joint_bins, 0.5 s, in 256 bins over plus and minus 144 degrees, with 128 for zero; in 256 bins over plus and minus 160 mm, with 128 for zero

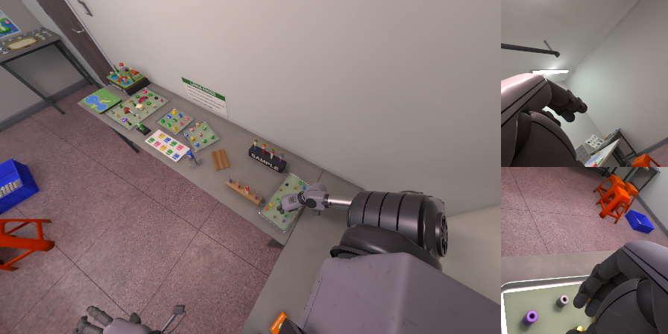R joints -47 37 109 63 -29 -53, 170 -363 93, 0 0 -100, 76 65 0, 22, tips 15 28 124, 22 65 125, 5 65 125, -11 40 66, -27 38 60. L joints -26 8 136 136 32 -134, 443 257 383, 75 26 -61, -59 -17 -79, 96, tips 15 12 123, 26 -105 124, 5 -106 125, -16 -106 122, -40 -102 103. Torso joints 666. Base. Camera 197 -56 983, 28 -42 -87, -83 -55 0

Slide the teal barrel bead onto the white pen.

128 125 125 128 130 127 59 128 128 128 128 128 128 128 128 128 128 128 128 128 128 128 128 128 128 128 128 128 255 128 128 128 128 128 128 128 128 128 128 128 128 128 128 128 128 128 128 128
